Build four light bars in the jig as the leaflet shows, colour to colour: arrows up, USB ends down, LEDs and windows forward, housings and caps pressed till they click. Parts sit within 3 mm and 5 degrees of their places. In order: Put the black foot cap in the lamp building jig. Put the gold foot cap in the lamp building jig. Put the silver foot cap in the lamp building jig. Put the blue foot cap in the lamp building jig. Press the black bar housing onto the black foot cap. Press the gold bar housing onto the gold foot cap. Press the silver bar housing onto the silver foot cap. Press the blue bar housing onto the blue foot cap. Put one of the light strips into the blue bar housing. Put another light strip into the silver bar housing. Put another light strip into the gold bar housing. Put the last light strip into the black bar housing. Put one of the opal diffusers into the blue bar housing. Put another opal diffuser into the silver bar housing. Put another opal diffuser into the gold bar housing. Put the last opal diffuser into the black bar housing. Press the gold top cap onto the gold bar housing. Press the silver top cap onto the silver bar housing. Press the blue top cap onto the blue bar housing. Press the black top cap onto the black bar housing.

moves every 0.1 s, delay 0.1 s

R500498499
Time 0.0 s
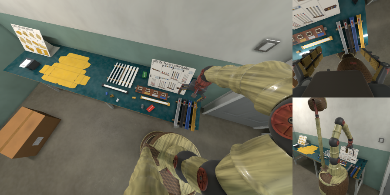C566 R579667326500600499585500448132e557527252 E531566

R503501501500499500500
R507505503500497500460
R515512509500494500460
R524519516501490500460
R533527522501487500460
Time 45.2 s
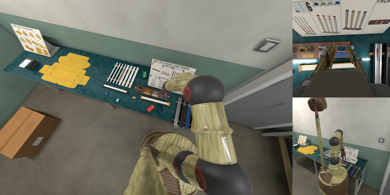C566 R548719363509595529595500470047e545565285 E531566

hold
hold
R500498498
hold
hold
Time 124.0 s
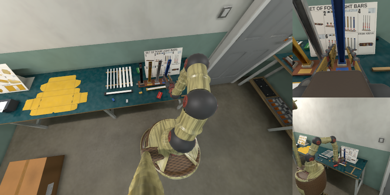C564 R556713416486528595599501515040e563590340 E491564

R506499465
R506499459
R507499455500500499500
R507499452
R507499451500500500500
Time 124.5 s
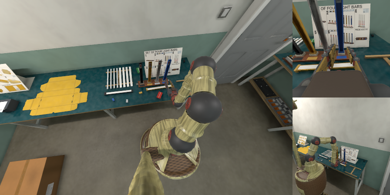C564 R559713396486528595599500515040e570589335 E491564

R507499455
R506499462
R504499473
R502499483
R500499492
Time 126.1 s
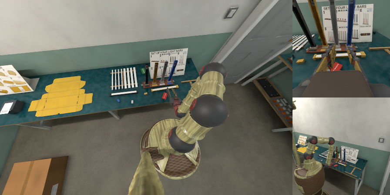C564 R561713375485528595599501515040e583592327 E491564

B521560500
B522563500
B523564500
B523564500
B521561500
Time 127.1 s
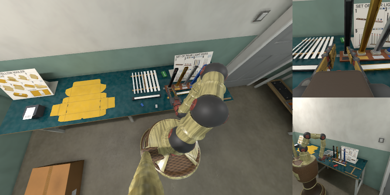C564 R562713375486528595599500515040e585591327 E491564

B506517500
hold
hold
hold
hold
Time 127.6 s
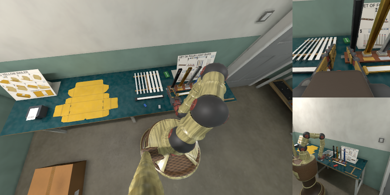C564 R562713375486528595599501515040e582592327 E491564

hold
R492499501498498501500
R484500502496496502486
R470500505493492504500
R458502508489489506500
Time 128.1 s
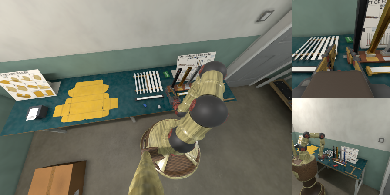C564 R557714376481531593598504519040e580590328 E491564

R448502512484487506500
R442501514481486506500
R445501518478488504500
R453502522475492501500
R464501531475496497500
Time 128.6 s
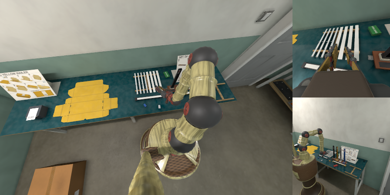C564 R530716384459556572591522535026e561575332 E491564

R476500539477501492500
R489497548480505488500
R499495554484508484500
R506493558488509481500
R510491559491510480500
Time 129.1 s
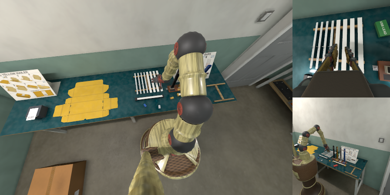C564 R522716409478585548597514520026e542561333 E491564

R511490559492509480500
R509491557492507479500
R501496552489505482500
R488501543486504486500
R471510529483502494500
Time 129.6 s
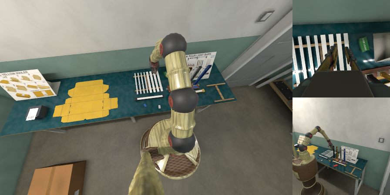C564 R525713439515594531598482508026e530569344 E491564

R458515519483500502500
R451519513486498508500
R451520512490498512500
R460520510494499511500
R472517508497499509500
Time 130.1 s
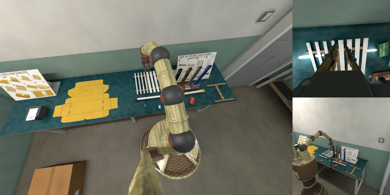C564 R501722449507600505599493513026e520594357 E491564

R485513504499498506500
R495508501500497503500
R501504499
R502500499
R502499499501500501500
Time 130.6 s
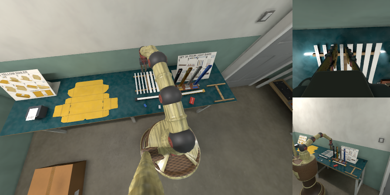C564 R495727451500600503599499516026e518604360 E491564

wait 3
R501498499
hold
R502498499
hold
hold
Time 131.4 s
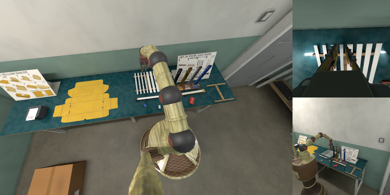C564 R495728451500600504599500516026e519604360 E491564

hold
R501500498
R501503498
R502507498
R502511498500501500500
R502514498
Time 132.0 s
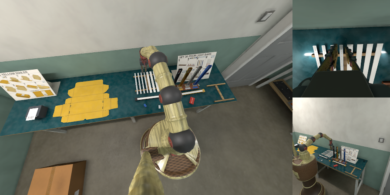C564 R495730451500600504599500516026e519605361 E491564

R501514498
R501509499
R501504499
R501502498
hold
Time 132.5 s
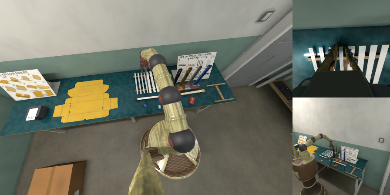C564 R495736451500600504599500515026e519610362 E491564

hold
R501498499500500500481
hold
hold
hold
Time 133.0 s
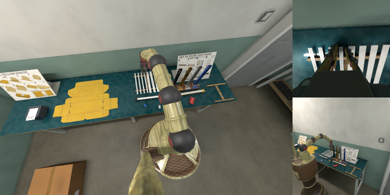C564 R495737451500600504599500515026e518610362 E491564

hold
hold
hold
hold
hold
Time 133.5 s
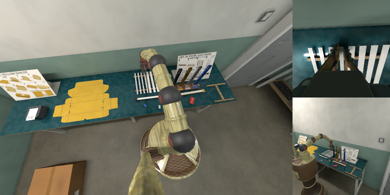C564 R495737451500600504599500515015e518610362 E491564

hold
hold
hold
R501494499
R502489498
R505479496
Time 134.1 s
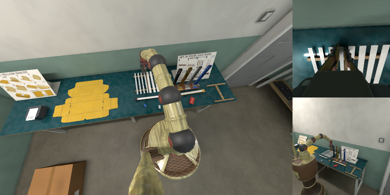C564 R495736451500600504599500515014e518610362 E491564

R511471493501501499500
R520461489502502497500
R529457486503502495500
R537454491507503494500
R541454497511505494500
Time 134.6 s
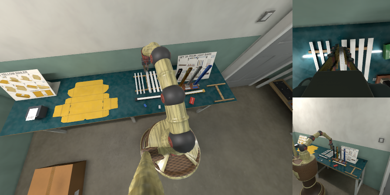C564 R503721447504600508599495513014e522591356 E491564

R542452504515507495500
R541449509519508498500
R537445510521508502500
R534442507521508505500
R531440503520507508500
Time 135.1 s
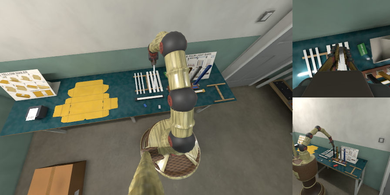C564 R524695449511593536599489498014e531565342 E491564

R531441499519506511500
R531441496518506511500
R532443495517505511500
R531448494515504509500
R530455494512503507500
